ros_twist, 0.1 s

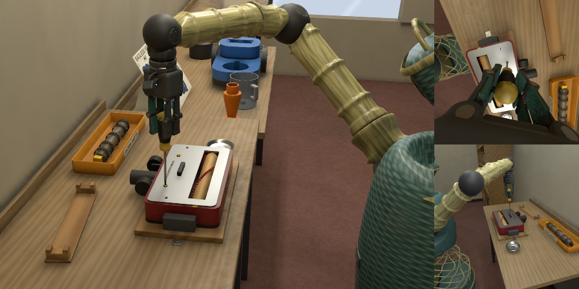R 681 -116 201, 0 1 -100, 85 -53 0, 31. Camera 432 1051 744, 9 -89 -44, -99 -11 2

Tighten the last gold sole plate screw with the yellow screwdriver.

twist: {linear: {x: 0.004, y: 0.007, z: 0.000}, angular: {x: -0.09, y: 0.03, z: -2.13}}
gripper: {position: 0.021}
